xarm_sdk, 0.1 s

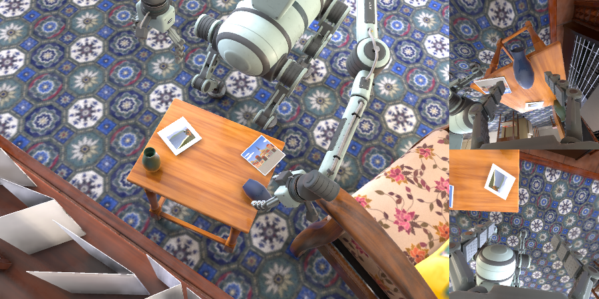R 566 -102 687, 0 0 -100, 0 -100 0, 116. L 692 348 538, -5 -42 -90, 99 -11 0, 87. Camera 1122 404 1565, -41 -19 -89, -55 83 7
right.set_servo_cartesian([565.7, -102.5, 687.4, -180.0, 0.0, 0.0])
right.set_gripper_position(850)
left.set_servo_cartesian([692.4, 348.2, 538.3, -180.0, 25.3, 83.9])
left.set_gripper_position(638)

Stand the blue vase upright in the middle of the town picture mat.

right.set_servo_cartesian([566.0, -102.3, 687.0, -180.0, 0.0, 0.0])
left.set_servo_cartesian([689.8, 334.1, 507.3, -179.9, 25.3, 84.0])
